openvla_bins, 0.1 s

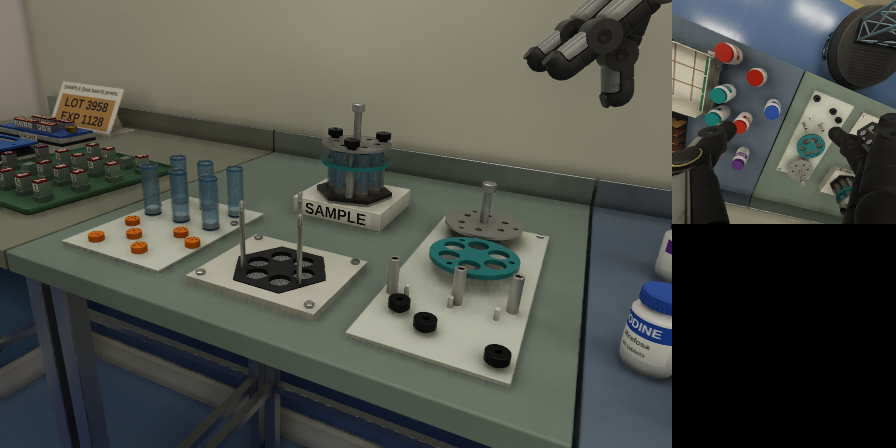R 273 -97 353, -6 92 38, -99 -11 10, 124, tips 0 -76 176, 30 121 160, 0 72 178, -30 121 160. Camera 295, 4 -93 -37

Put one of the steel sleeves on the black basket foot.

123 130 137 128 123 127 182 128 130 128 128 128 128 128 125 128 128 128 128
